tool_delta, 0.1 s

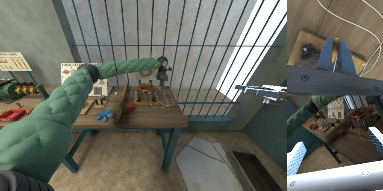R 419 190 354, -87 7 49, 49 29 82, 110. L 165 383 749, 12 99 5, 28 2 -96, 11. Camera 493, 0 54 84, 100 -1 0

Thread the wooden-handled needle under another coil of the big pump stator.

R500500500500500500500 L502486500502500491489
